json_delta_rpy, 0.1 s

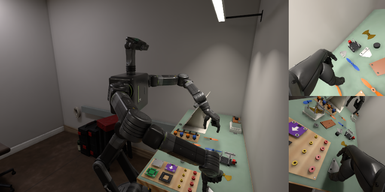R 503 -298 887, 0 0 -100, 25 97 0, 45, tips 15 6 125, 15 88 125, 6 44 75, -10 40 66, -22 39 60. L 530 102 984, 0 0 -100, -94 34 0, 44, tips 15 -6 124, 15 -87 126, 6 -44 74, -10 -40 66, -21 -39 59. Base. Camera 437 -945 1463, -34 91 -25, 94 35 0

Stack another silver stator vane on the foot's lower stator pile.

{"right": {"position": {"x": 0.4, "y": 0.0, "z": -5.6}}, "left": {"grip": 0.45}}
